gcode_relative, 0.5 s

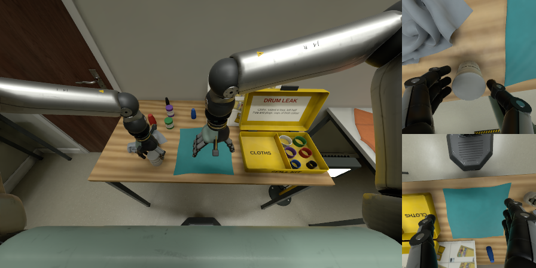R 408 -47 198, 0 0 -100, 0 100 0, 126, tips 0 -75 145, 23 74 147, 0 74 147, -23 74 147. L 453 233 71, 0 0 -100, -27 -96 0, 68, tips 0 44 145, 23 -42 147, 0 -42 147, -23 -42 147. Base. Head 0 52. Camera 130 1 653, 61 0 -79, 0 -100 0

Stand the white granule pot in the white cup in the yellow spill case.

T2 G91 G1 X0.0 Y0.0 Z0.0 A0.0 B0.0 C0.0 S39.5
T2 M100 (thumb) 0.0 -15.0 -1.9
T2 M100 (index) 0.0 9.4 -0.5
T2 M100 (middle) 0.0 9.7 -0.5
T2 M100 (ring) 0.0 9.4 -0.5
